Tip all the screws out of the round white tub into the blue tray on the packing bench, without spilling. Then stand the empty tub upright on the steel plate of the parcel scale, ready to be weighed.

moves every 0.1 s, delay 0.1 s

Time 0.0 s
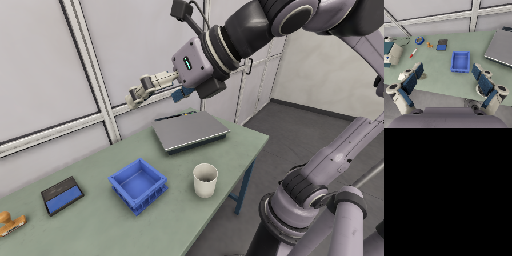C532 R483528321426560530553524581106

hold
R500503501500501499500
R501509502500503499500
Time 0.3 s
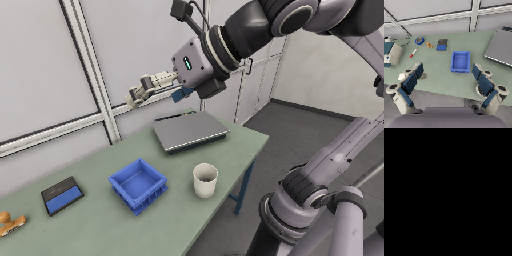C532 R483528321426560530553524581106

R502519505499507497500
R503530507498511495500
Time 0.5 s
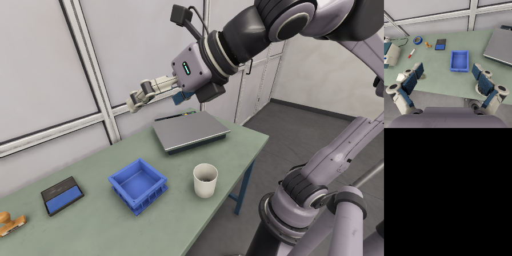C532 R483531322428561533556523580106

R505538509498513494500
R508544510499515494500
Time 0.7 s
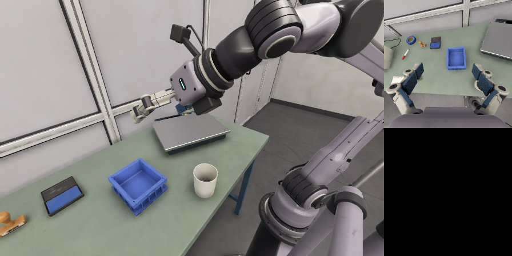C532 R484538324434565538564522574106

R511546511499517494500
R513546511499517493500
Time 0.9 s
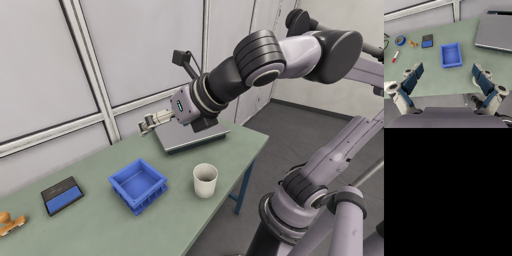C532 R486548326441567545573520566106

R515546511499517493500
R516545511500517494500
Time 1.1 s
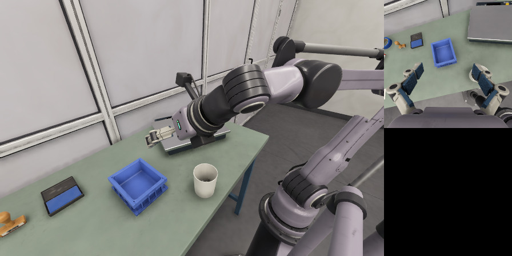C532 R489558328451570551582516556106

R518544510500518495500
R520543510501518495500
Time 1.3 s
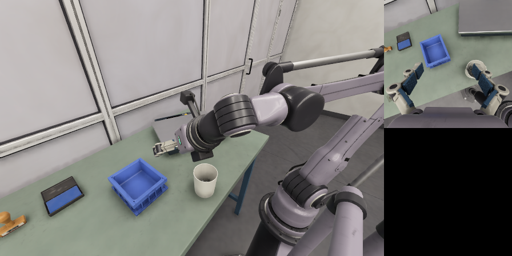C532 R493568331461572558589513544106

R521541511501517495500
R521539511501517495500
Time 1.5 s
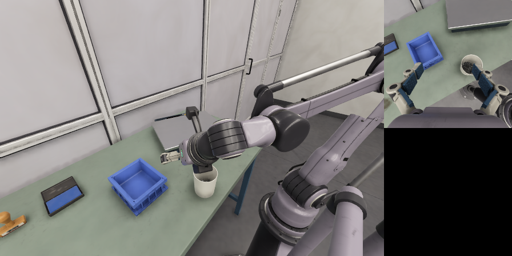C532 R497578333471572563594509532106

R522537511502518496500
R522535510503518496500
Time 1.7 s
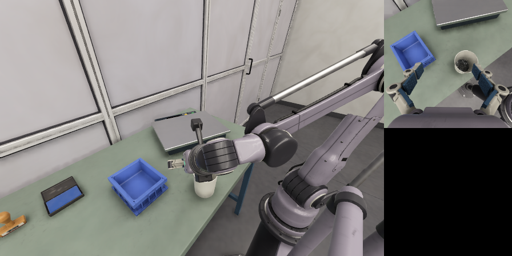C532 R502586336482572567598506520106

R522531510503516496500
R520527509503515497500
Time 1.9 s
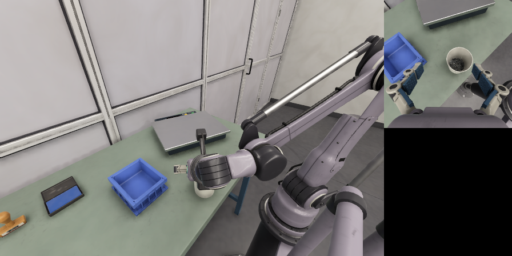C532 R507594338493571570600503507106

R515520507502512498500
R510512505501508498500
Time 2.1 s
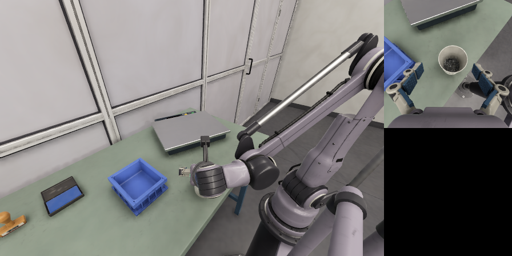C532 R511599340502569572600501496106

R505506502501504499500
R501502500
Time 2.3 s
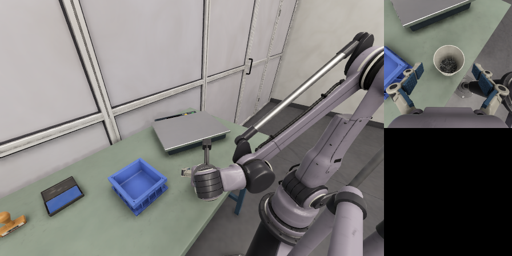C532 R513601341506568573600500491106

hold
hold
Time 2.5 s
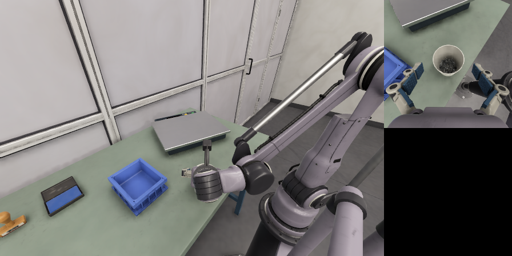C532 R513601341506568573600501491106

R501506502
R501515505
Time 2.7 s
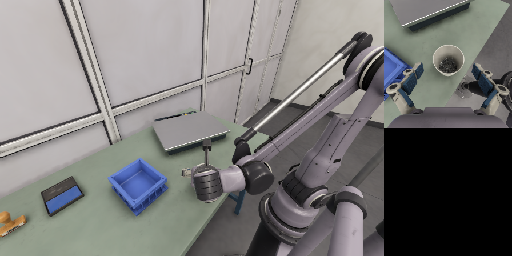C532 R513602341506568573600501491106

R501525511
R501533515
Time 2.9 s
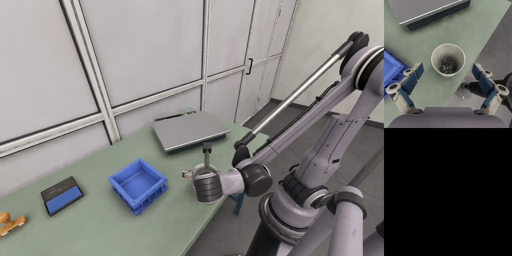C532 R513606343506568573600500491106

R501535517
R501533516
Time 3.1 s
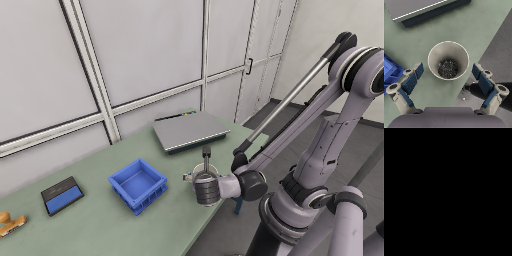C532 R514613346506568573600500491106

R501526513
R501519509499500499460
